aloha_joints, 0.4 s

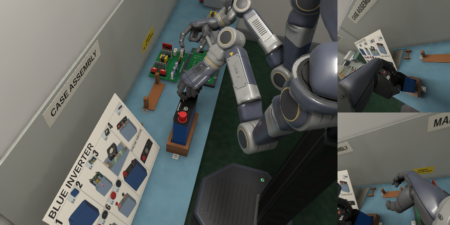R joints 11 -4 29 114 56 -84 1, 411 -232 253, 20 74 -64, 97 -25 0, 50, tips 15 14 124, 24 79 125, 6 80 125, -10 40 66, -21 39 60. L joints -64 25 4 89 -43 -115 82, 360 -52 200, 0 1 -100, -76 -66 0, 33, tips 15 -23 124, 23 -71 125, 6 -71 125, -10 -40 66, -22 -39 60. Torso joints 688. Base. Camera 253 622 950, 16 -59 -79, -96 -29 2
[-1.113, 0.432, 0.075, 1.561, -0.749, -2.008, 1.435, 0.34, 0.015, -0.023, 0.124, 0.023, -0.071, 0.125, 0.006, -0.071, 0.125, -0.010, -0.040, 0.066, -0.022, -0.039, 0.060, 0.190, -0.074, 0.503, 1.998, 0.981, -1.470, 0.022, 0.52, 0.015, 0.014, 0.124, 0.024, 0.079, 0.125, 0.006, 0.080, 0.125, -0.010, 0.040, 0.066, -0.021, 0.039, 0.060, 0.688, 0.000, 0.000, 0.000]

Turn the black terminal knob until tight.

[-1.384, 0.548, 0.489, 1.455, -0.968, -1.998, 1.525, 0.24, 0.015, -0.029, 0.123, 0.024, -0.066, 0.125, 0.006, -0.065, 0.124, -0.010, -0.041, 0.065, -0.021, -0.039, 0.060, 0.190, -0.074, 0.503, 1.998, 0.981, -1.469, 0.023, 0.52, 0.015, 0.015, 0.124, 0.024, 0.079, 0.125, 0.006, 0.080, 0.125, -0.010, 0.040, 0.065, -0.021, 0.039, 0.060, 0.687, 0.000, 0.000, 0.000]
